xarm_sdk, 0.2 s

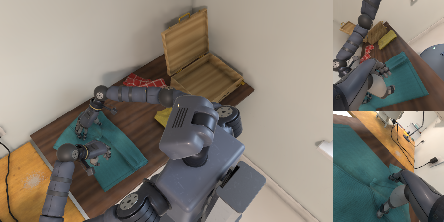R 607 51 21, 4 4 -100, -4 100 4, 96, tips 15 -11 123, 21 99 126, 4 104 126, -13 105 122, -28 103 103. L 396 139 131, 0 -1 -100, 3 100 -1, 29, tips 15 -25 124, 21 -69 125, 4 -69 125, -13 -69 121, -28 -71 109. Base. Camera -130 365 1266, 36 -44 -82, -73 -68 4
right.set_servo_cartesian([607.2, 51.0, 20.8, 177.7, 2.4, -177.8])
right.set_gripper_position(850)
right.move_thumb(14.9, -10.6, 123.1)
right.move_index(21.1, 99.2, 126.2)
right.move_middle(4.0, 104.2, 125.5)
right.move_ring(-12.9, 105.1, 121.7)
right.move_little(-27.9, 103.0, 103.0)
left.set_servo_cartesian([396.3, 138.8, 131.4, -179.6, 0.0, 178.5])
left.set_gripper_position(256)
left.move_thumb(15.2, -24.7, 124.1)
left.move_index(21.0, -68.6, 125.2)
left.move_middle(4.2, -68.7, 125.3)
left.move_ring(-12.6, -69.1, 121.5)
left.move_little(-27.6, -70.9, 108.9)
base.move(0.0, 0.0, 0.0)

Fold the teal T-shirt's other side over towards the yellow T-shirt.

right.set_servo_cartesian([607.3, 51.2, 20.9, 177.6, 2.4, -177.8])
right.move_thumb(14.9, -10.6, 124.2)
right.move_index(21.4, 103.6, 124.3)
right.move_middle(4.0, 104.2, 124.8)
right.move_ring(-12.8, 105.0, 121.8)
right.move_little(-27.6, 102.9, 102.7)
left.set_servo_cartesian([412.5, 137.5, 131.3, -179.6, 0.0, 180.0])
left.set_gripper_position(120)
left.move_thumb(16.2, -41.7, 120.1)
left.move_index(21.0, -60.6, 123.2)
left.move_middle(4.2, -64.6, 123.3)
left.move_ring(-12.6, -65.8, 121.5)
left.move_little(-27.5, -67.6, 108.9)
